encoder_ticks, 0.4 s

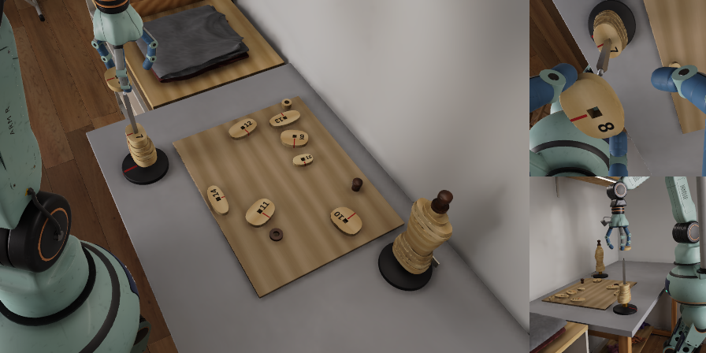R joints -36 6 112 -3 59 105, 326 235 318, -3 0 -100, 38 -92 -1, 73, tips 0 -46 147, 34 20 146, -41 25 147. Torso joints 311. Base. Camera 3 -503 961, 43 43 -80, 73 -68 2
1638,2119,3318,2018,2724,3242,73,0,-46,147,34,20,146,-41,25,147,311,0,0,2048

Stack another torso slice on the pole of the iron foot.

1643,2173,3331,2030,2662,3233,58,0,-41,146,35,21,146,-37,20,146,311,0,0,2048
